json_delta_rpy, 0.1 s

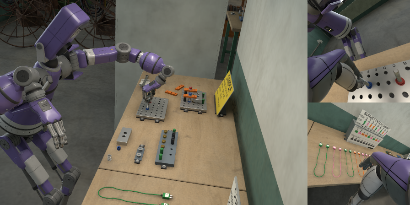R 375 -406 318, 0 0 -100, 92 -38 0, 96, tips 15 -12 123, 21 106 124, 4 106 125, -13 107 122. L 464 393 84, 0 -1 -100, 85 52 -1, 0, tips 15 -36 124, 16 -55 126, 6 -44 68, -10 -40 59. Base. Camera 939 -1139 954, -24 84 -48, 95 31 7

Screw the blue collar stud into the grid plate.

{"left": {"rotation": {"roll": -0.1, "pitch": -0.2, "yaw": -10.3}, "middle": {"middle_x": 0.0, "middle_y": -0.1, "middle_z": -1.8}, "ring": {"ring_x": 0.0, "ring_y": -1.0, "ring_z": -0.9}}}
